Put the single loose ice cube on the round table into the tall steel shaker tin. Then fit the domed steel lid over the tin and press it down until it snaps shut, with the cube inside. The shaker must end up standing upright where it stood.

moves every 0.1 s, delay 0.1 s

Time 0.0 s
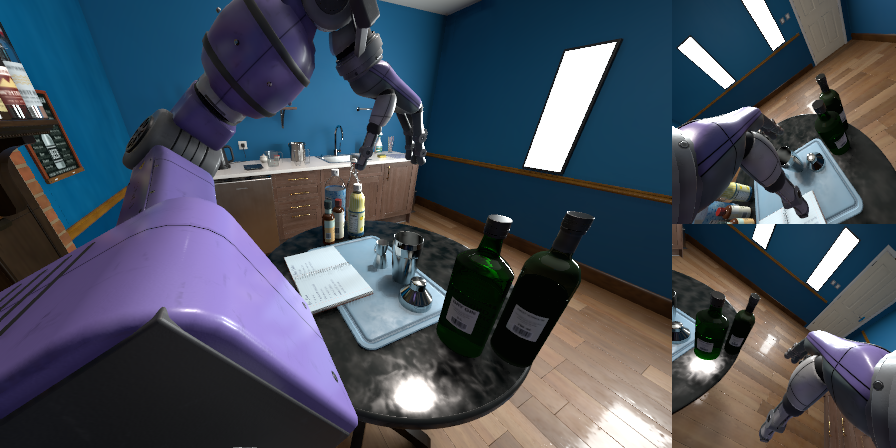C526 R560520267500600500592500540096t515488623i521606624m504606625r487607622e582495201 L528513346500600500408500460096t515512623i521394624m504394625r487393622e446510336

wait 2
Li501500500r500511501
Li502500500m501500500r500542494
Lm502500500r502564467
Li502500500r503552448
Lr503525455
Lr501503475
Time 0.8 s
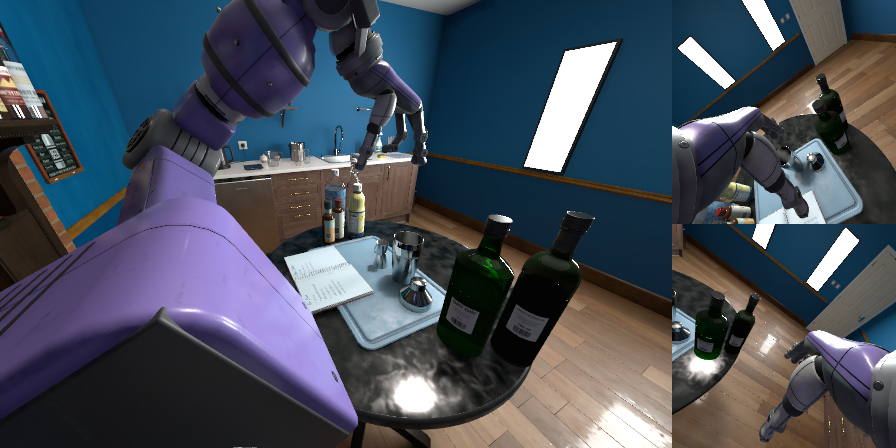C526 R560520267500600500592500540096t515488623i521606624m504606625r487607622e582495201 L528513346500600500408500460096t515512623i523395624m506394625r489456592e446510336

Lr500500492
Li500502501r500500496
L501503506t500494501i500509501m500506500
L503509514500499500500t500489501i500514501m500512500
L505516525500498500500t500488501i500512500m500512500
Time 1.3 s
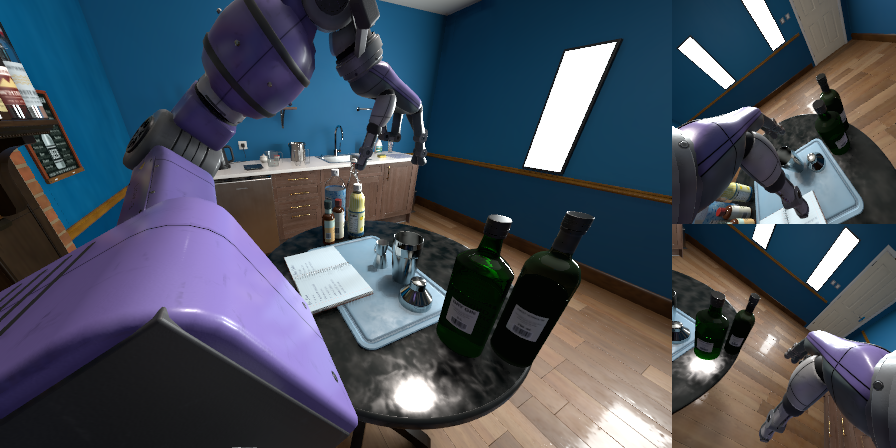C526 R560520267500600500592500540096t515488623i521606624m504606625r487607622e582495201 L528514347500600500408500460096t515511623i524398625m506395625r490460567e446510337

L507522536501497499500t500487500i500510499m500512500
L509527544501496499500t500487500i500504500m500512500
L509529547501495499500t500494500i500505500m500506500
L509529547501494499500t500495500i500504500m500505500
L510528546501494499500t500497500i500503500m500501500
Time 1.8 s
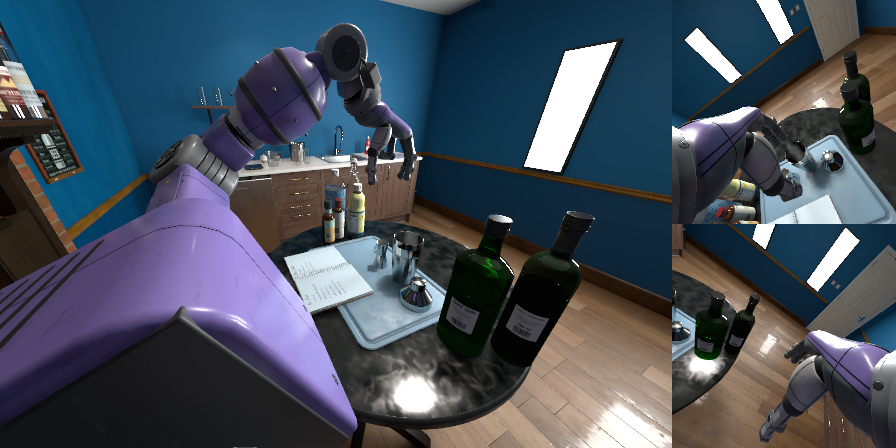C526 R560520267500600500592500540096t515488623i521606624m504606625r487607622e582495201 L533526366501600500411501455064t515492624i524413625m506414625r490460566e450519341

L510529547502494499500t500491500i500504500m500504500r500500498
L509528547502494498500t500498500i500502500m500501500r500500499
L509529548502494498500t500493500i500505500m500505500r500500498
L510528547502494498500t500503500i500499500m501500500r500500501
L510530545502494498500t500503500
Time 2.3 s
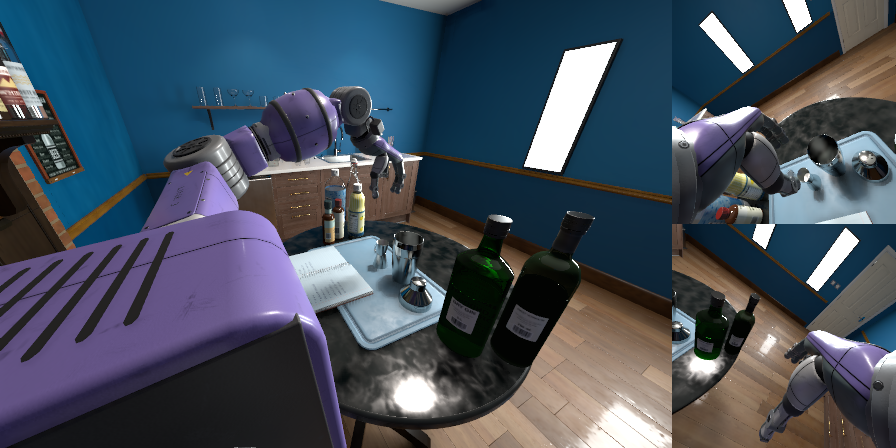C526 R560520267500600500592500540096t515488623i521606624m504606625r487607622e582495201 L538542391503600502416503445054t515486624i524418625m506417625r490460565e455517342

L510532544502494498500
L509536541502495498500m500499500
L508541538502496498500
L507544532501497499500
L507548527
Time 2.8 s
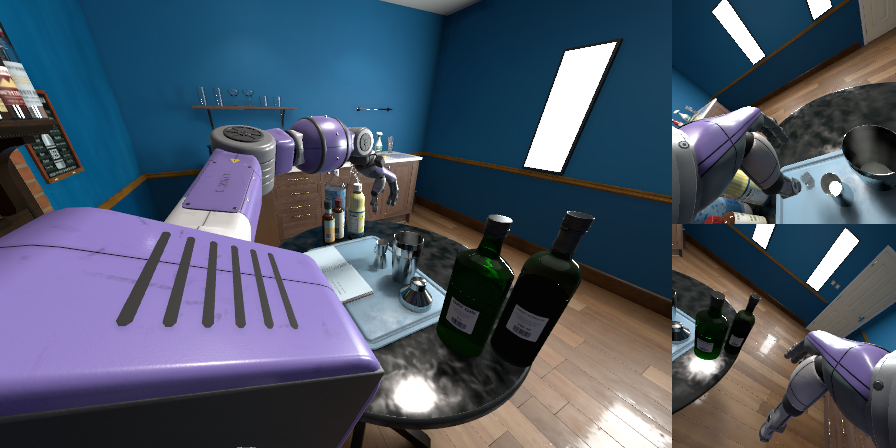C526 R560520267500600500592500540096t515488623i521606624m504606625r487607622e582495201 L543561414505600504422506438058t515489624i524417625m507417625r490460566e469514345

L506550521
L505551516
L503546510
L503535505
L502522502
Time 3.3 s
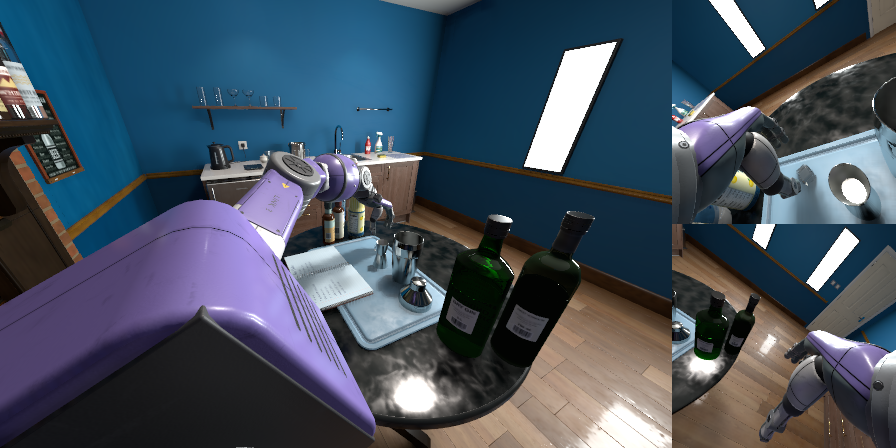C526 R560520267500600500592500540096t515488623i521606624m504606625r487607622e582495201 L545587424504600504423506437058t515489624i524417625m507417625r490460566e484526348

L501511501
L501504500
hold
hold
Lt500499500i500501500m500501500
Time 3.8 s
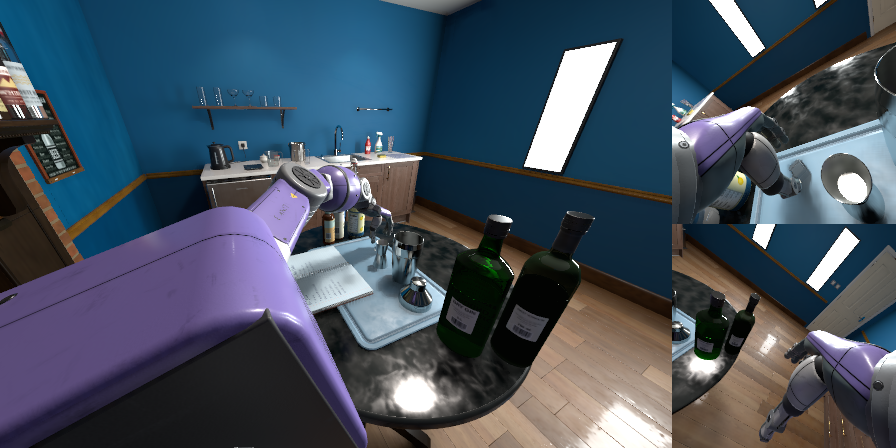C526 R560520267500600500592500540096t515488623i521606624m504606625r487607622e582495201 L546593425505600504423507437058t515489624i524417625m507417625r490460566e486530348

L500503500500497500500t500495500i500505500m500505500
L501507501499494501500
L501510501498492502500t500495500i500505500m500505500
L501512500497490502500t500496500i500505500m500505500
L501514500498490502500t500496500i500505500m500505500
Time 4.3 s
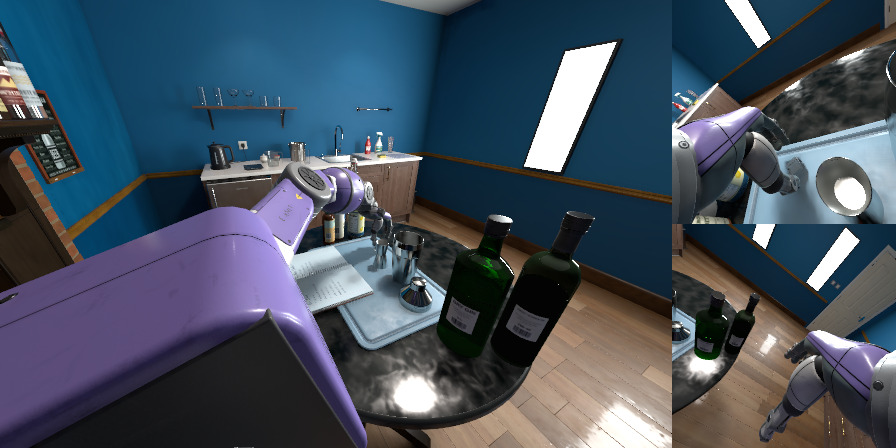C526 R560520267500600500592500540096t515488623i521606624m504606625r487607622e582495201 L546597425503600503429504430047t515484624i524422625m506422625r490460566e488530348

L501516500498492502500t500496500i500505500m500505500
L501516500499495501500t500496500i500505500m500505500
L501514500499497501500t500496500i500505500m500505500
L500508500t500496500i500505500m500505500
Lt500496500i500505500m500505500
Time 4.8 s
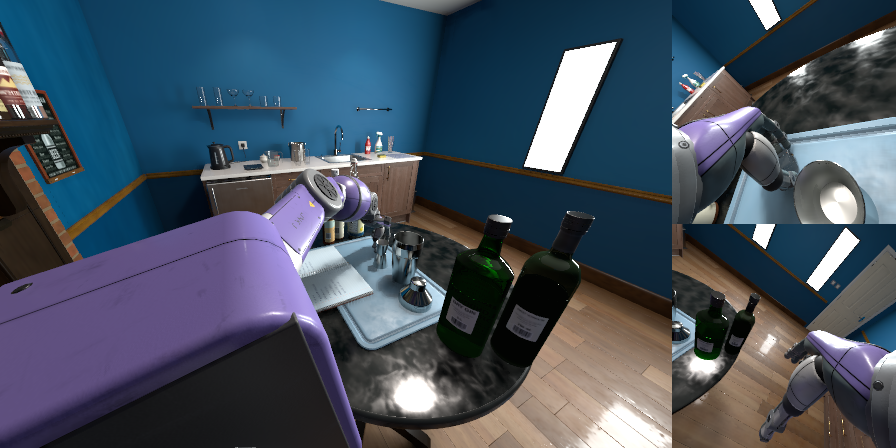C526 R560520267500600500592500540096t515488623i521606624m504606625r487607622e582495201 L546604425500600500437500422034t515479624i524430625m506430625r490460566e493532347

Lt500496500i500505500m500505500
Lt500496500i500505500m500505500
Lt500495500i500505500m500505500
Lt499500500i500505500m500505500
L500499500t500495499i500502499m500502499
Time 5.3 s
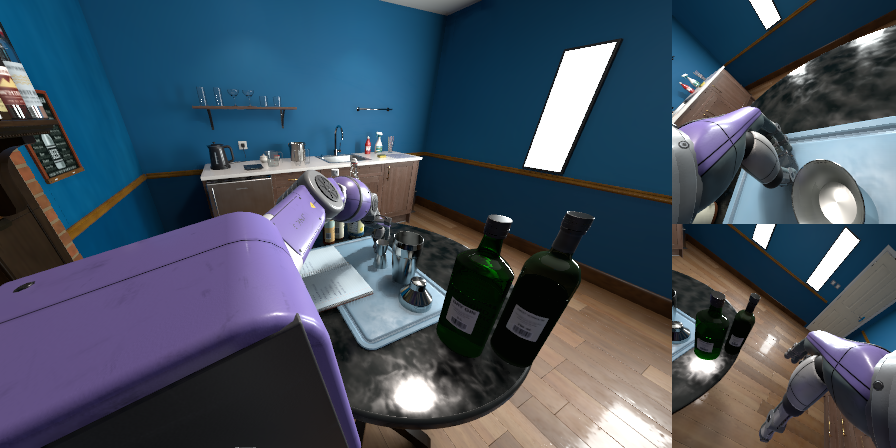C526 R560520267500600500592500540096t515488623i521606624m504606625r487607622e582495201 L546604425500600500437500422024t515475625i524436626m506436626r490460566e493533347

L500492500t501488497i499504499m500504498r500500498
L500482500t502480495i499505498m499506497r500500497
L500470497i499507498m499507497
L502460493t501482495i499510497m499509496r500500497
Re500500500 L503455487501505501500m500510496r500500497e483466497
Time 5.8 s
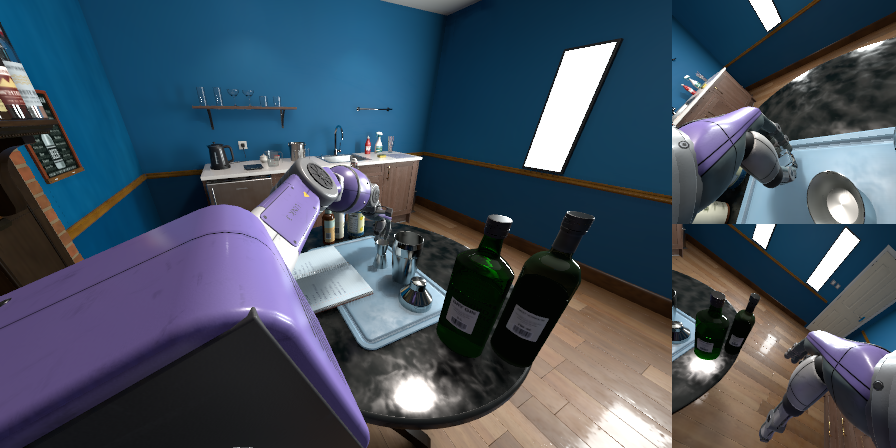C526 R560520267500600500592500540096t515488623i521606624m504606625r487607622e582495201 L546595424500600500437500422021t516473624i524436626m506437626r490460563e491528347

L504455481502510502500e479468495
L506454477502513501500r500500497e477473495
L507454475501514501500e480477494
L507457472501514502500i498509497m499509497r500499497
L508462469502514502500
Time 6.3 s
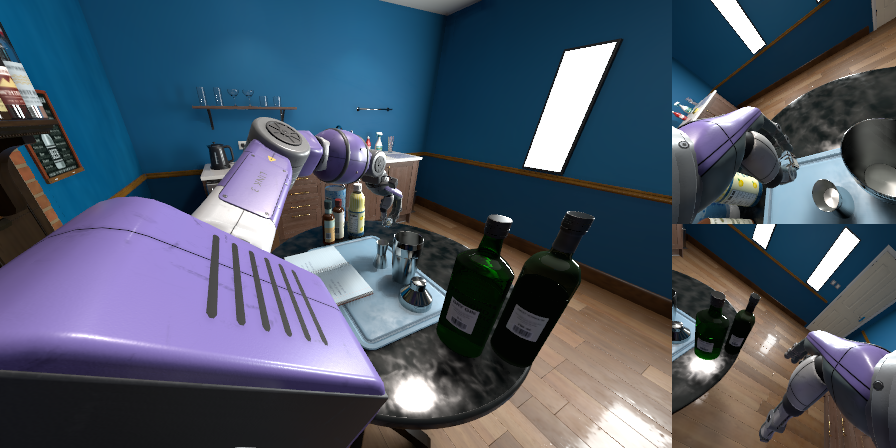C526 R560520267500600500592500540096t515488623i521606624m504606625r487607622e582495201 L549570413499600504423502436021t515473624i524437625m507437625r490460559e480512345

L508473469502515502500
L508485469502517502500t502482495r500499499
L507495472502517502500
L506499475502517502500
L506502478502517502500r499499499
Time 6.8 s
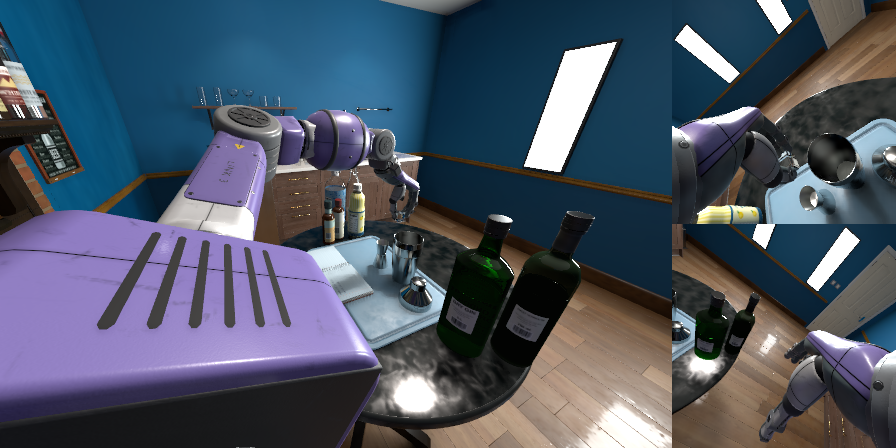C526 R560520267500600500592500540096t515488623i521606624m504606625r487607622e582495201 L553560397497599510408501461021t515473624i524437625m506437626r490458557e471507343

L506506479502517502500
L505513480502513501500
L504520481501509501500
L503522487500505500500
L502520494
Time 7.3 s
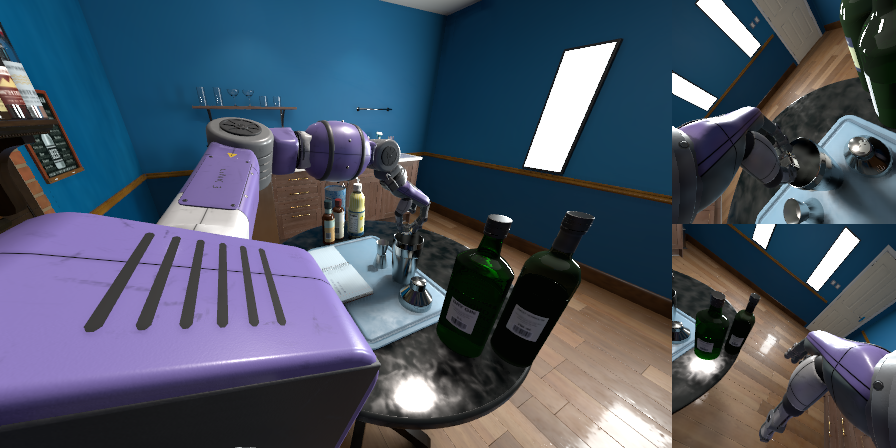C526 R560520267500600500592500540096t515488623i521606624m504606625r487607622e582495201 L555566387498599514401500485021t515473624i524437625m506437626r489457556e467511344

L501514498
L500506500
hold
L500500500
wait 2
L500497500t501491498i499505499m500504498
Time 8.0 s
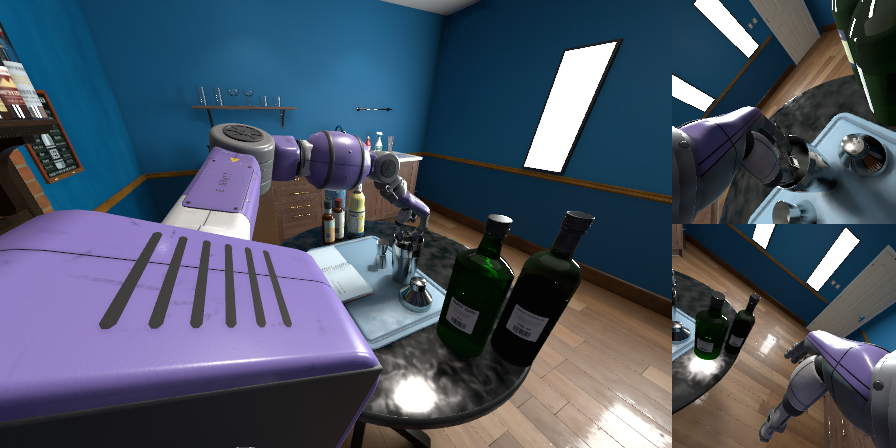C526 R560520267500600500592500540096t515488623i521606624m504606625r487607622e582495201 L556571386498599514401500485021t515473624i524437625m506437626r489457556e467513344

L500494500t501500500i500501500m500501500
L500490500t500501500i500499500m500499500
L500487499t500501500i500498500m500498500
L500483495t500501500i500497500m500497500
L501481489t500502500i500497500m500497500
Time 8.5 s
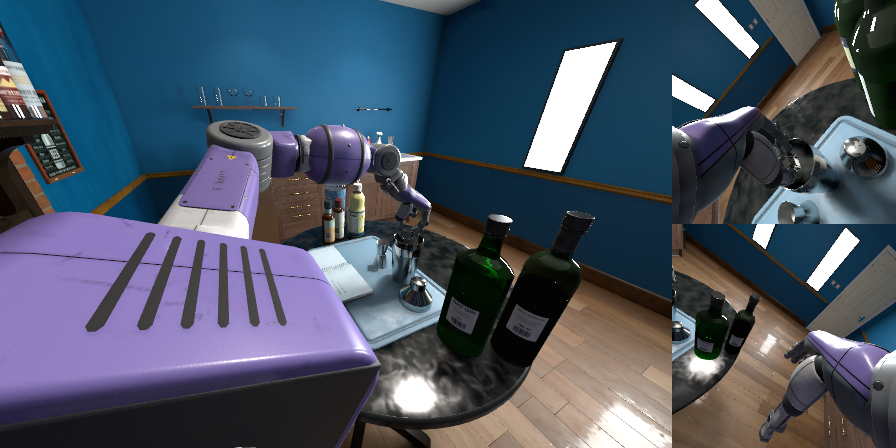C526 R560520267500600500592500540096t515488623i521606624m504606625r487607622e582495201 L555567385498599514401500485025t516475625i524435626m506435626r489457556e467512344

L503487475t499507500i500491500m500491500r500501504e494489495
L505496462t499512500i500487500m500486500r501502506
L506507458t500516500i500483500m500483500r501503507
L506517460t500514500i500485500m500485500r500501505
L504531473r500500504
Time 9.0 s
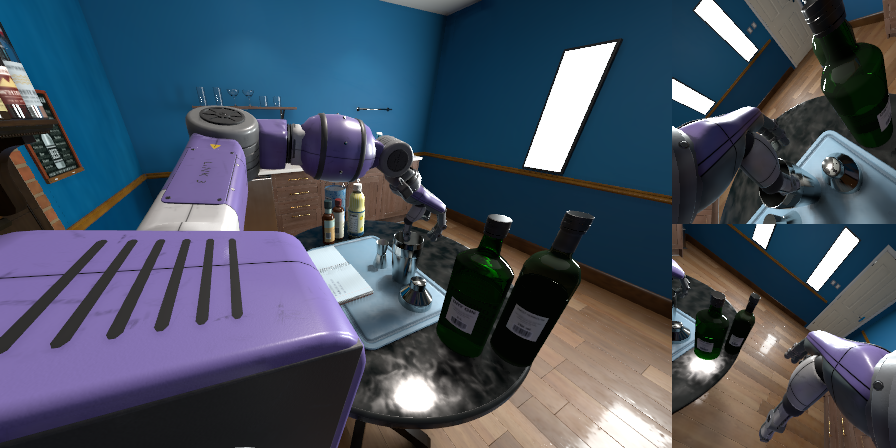C526 R560520267500600500592500540096t515488623i521606624m504606625r487607622e582495201 L558564369498599514401500485055t515489625i524419626m506419626r490460562e463507342

L502541486
L500538495r500500502
L500527498
L500515499
L500507500
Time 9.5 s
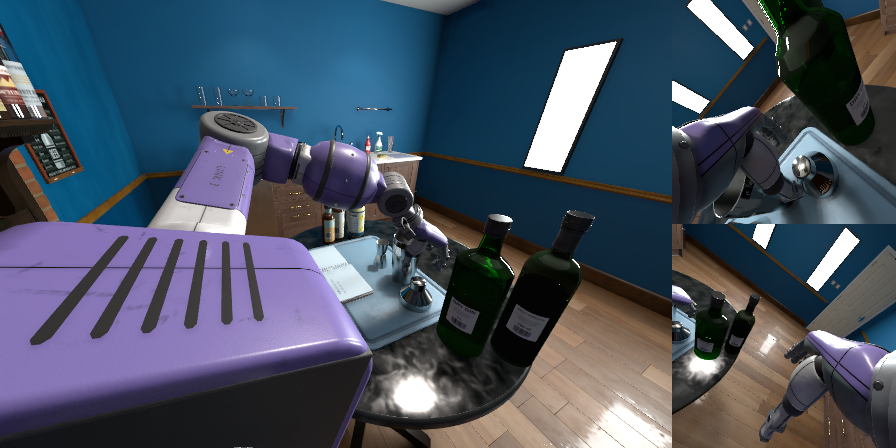C526 R560520267500600500592500540096t515488623i521606624m504606625r487607622e582495201 L558581362498599514401500485068t515495625i524412626m506412626r490460566e465509343

hold
hold
hold
L499506500t500497500i500503500m500505500
L499513500e504500501
L499520500t500497500m500505500
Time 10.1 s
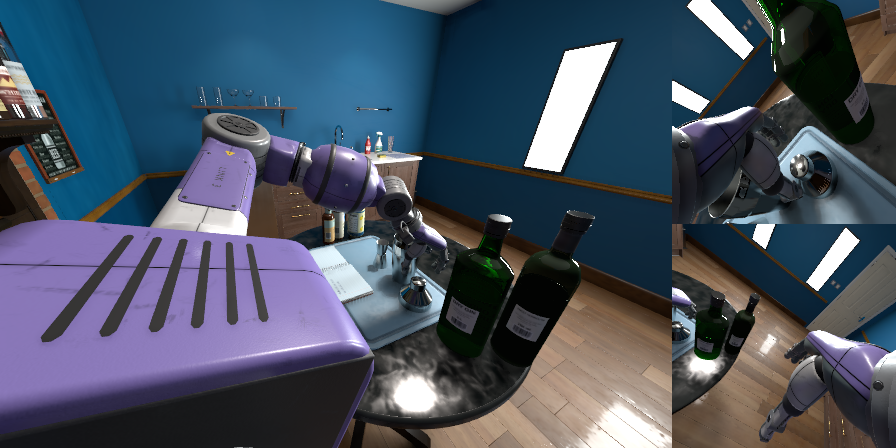C526 R560520267500600500592500540096t515488623i521606624m504606625r487607622e582495201 L558583363498599514401500485067t515495625i524412626m506413626r490460566e465510343

L500523501t500497500i500503500m500506500
L500520500t500497500i500503500
L500513500t500497500i500503500m500506500
L500506500t500497500i500504500m500506500
L500502500t500497500i500504500m500506500
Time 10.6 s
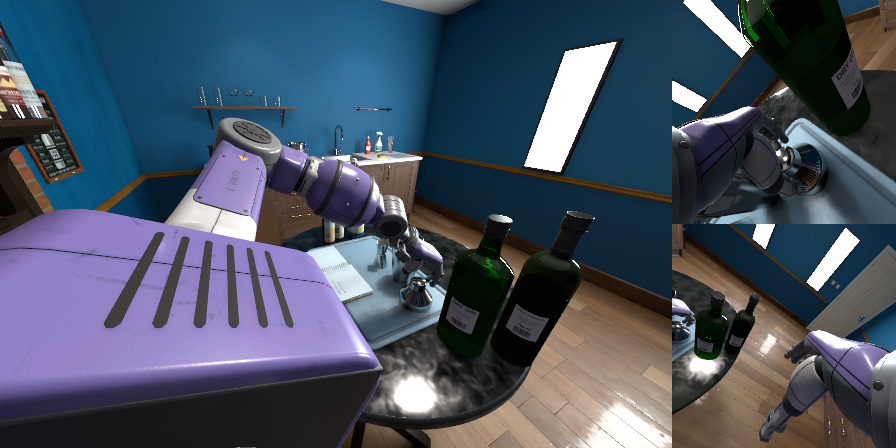C526 R560520267500600500592500540096t515488623i521606624m504606625r487607622e582495201 L558593363498599514401500485056t515490625i524417626m506422626r490460566e469512344

Lt500497500i500505500m500506500
Lt500496500i500506500m500506500
Lt500496500i500506500m500506500
Lt500496499i500506499m500506499
Lt500495499i500507499m500507499
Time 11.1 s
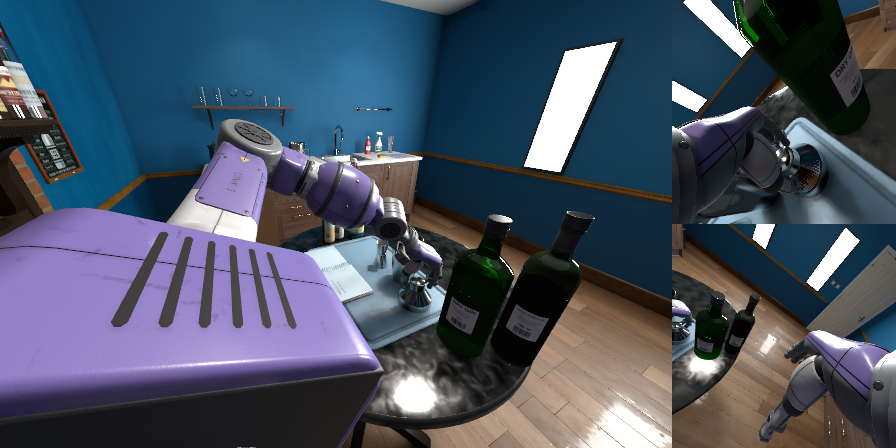C526 R560520267500600500592500540096t515488623i521606624m504606625r487607622e582495201 L558594363498599514401500485043t515485625i524425626m506431626r490460566e469512344

Lt500495500i500506500m500506500
Lt499500500m500500499
Li500504500m500500499
L500499500i500506500
L500491500t500499500
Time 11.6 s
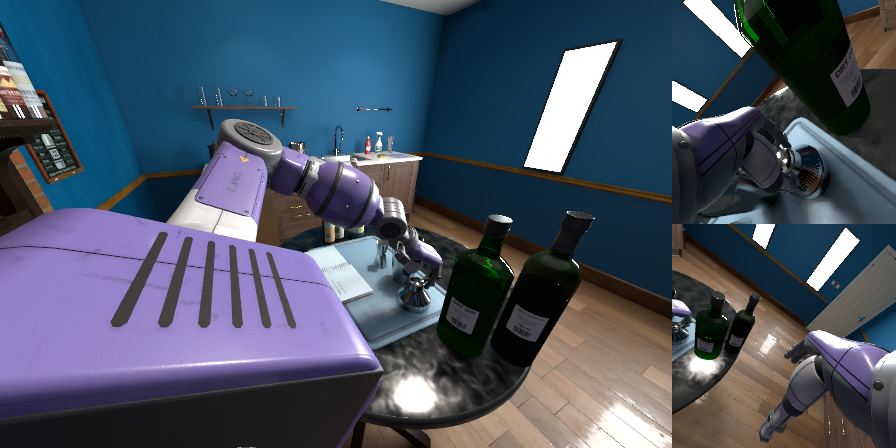C526 R560520267500600500592500540096t515488623i521606624m504606625r487607622e582495201 L558594363498599514401500485036t515484624i524433626m506434625r490460566e469512344

L500480499t501493499i500501499m500502499
L500467498t501487499i499502499m500504499r500500498
L500456498t502481497i499505498m500506498r500500497
L500449498t502481496i498509497m500508497
L500448498t501481497i498511497m500510497r500500497
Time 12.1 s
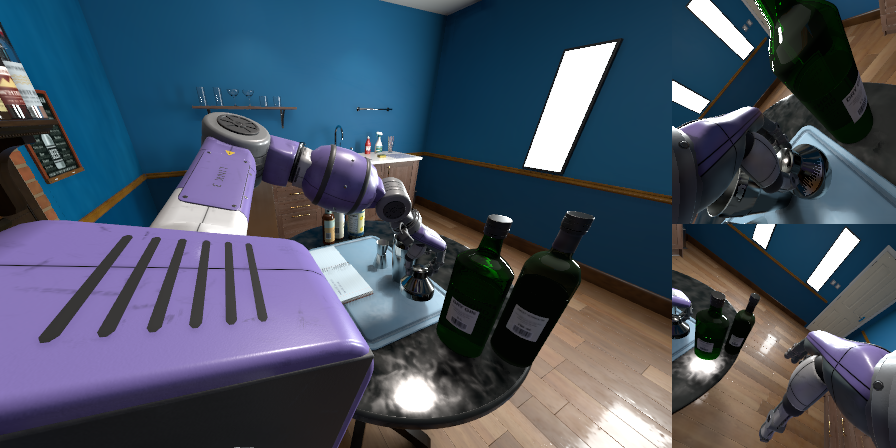C526 R560520267500600500592500540096t515488623i521606624m504606625r487607622e582495201 L558580362498599514401501485033t515481624i524433626m506434625r490460564e465509342

L500446499r500500497
L500449501501500501500e498481491
L500460511504500501500t501481496r500500497e502483493
L499475522508500501500e504489496
L498490531512500501500r500499497
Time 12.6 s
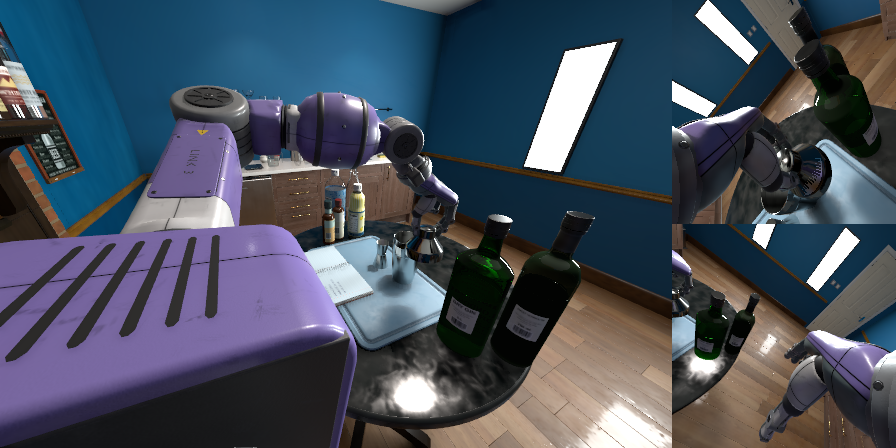C526 R560520267500600500592500540096t515488623i521606624m504606625r487607622e582495201 L558554364498599517401500485032t515482625i524434625m506435625r490460560e462501339

L498500536515500501500
L499507530511500501500
L499511520r500499498
L499509511
L500504505
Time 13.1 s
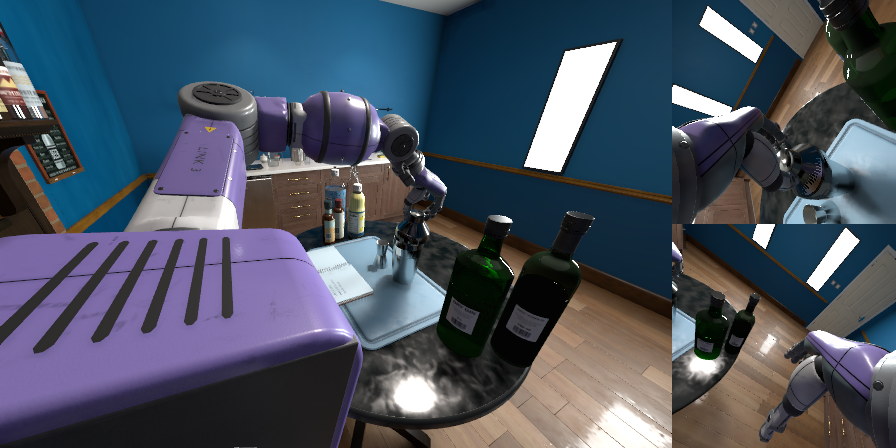C526 R560520267500600500592500540096t515488623i521606624m504606625r487607622e582495201 L557554380496594534401501486032t515481625i524434625m506435625r490458557e465501339

hold
L500500500
hold
hold
L501505500
L502510501
